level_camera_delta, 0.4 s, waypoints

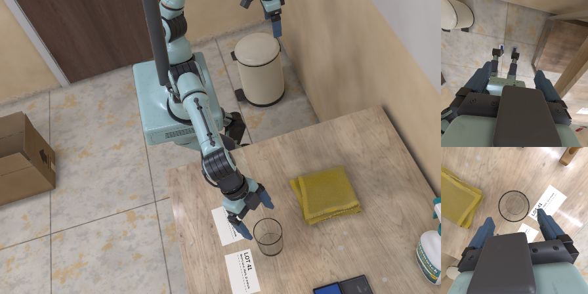R -122 1131 583, 28 94 -20, -59 0 -81, 94. L -30 1100 1313, 0 100 0, 23 0 -97, 94. Camera 1267, -16 79 59, 98 19 0

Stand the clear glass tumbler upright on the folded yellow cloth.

R526589481 L500500500
